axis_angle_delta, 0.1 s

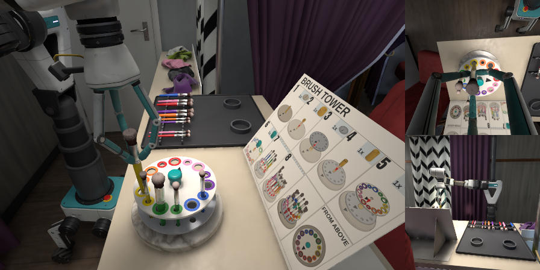R 486 -471 195, 7 -5 -100, 42 91 -1, 12, tips 0 -11 198, 14 8 199, -9 6 198. Base. Camera 636 -796 466, -5 83 -56, 100 6 0

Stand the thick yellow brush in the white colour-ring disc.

position: 0.0 0.0 -3.8; rotation: 0.70 -0.69 -0.17 0.2; gripper: 0.0; thumb: 0.1 1.3 -0.5; index: -2.1 -1.1 -0.9; middle: 1.9 -1.0 -0.9
base: 0.0 0.0 0.0
